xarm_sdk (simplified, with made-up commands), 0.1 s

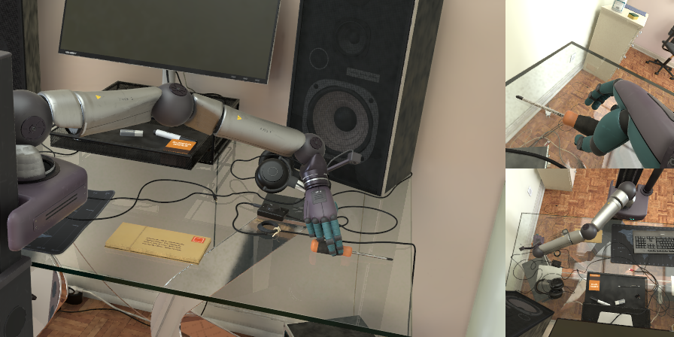R 415 -590 30, 1 -35 -94, -97 -24 8, 52, tips 15 13 124, 23 80 125, 6 80 125, -10 40 66, -22 39 60. Camera -993 -785 796, 88 26 -39, 32 -94 9
arm.set_servo_cartesian([414.5, -589.7, 29.8, 175.2, -19.9, -74.7])
arm.set_gripper_position(459)
arm.move_thumb(15.1, 13.2, 124.2)
arm.move_index(23.4, 79.6, 125.3)
arm.move_middle(6.4, 80.5, 125.2)
arm.move_ring(-10.1, 40.1, 66.1)
arm.move_little(-21.8, 39.0, 59.6)

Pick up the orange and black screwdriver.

arm.set_servo_cartesian([415.3, -589.6, 25.7, 175.2, -19.9, -74.7])
arm.set_gripper_position(460)
arm.move_thumb(15.2, 13.0, 124.2)
arm.move_index(23.3, 79.8, 125.3)
arm.move_middle(5.9, 80.3, 125.3)
arm.move_ring(-10.2, 41.0, 65.6)
arm.move_little(-21.5, 39.1, 59.5)
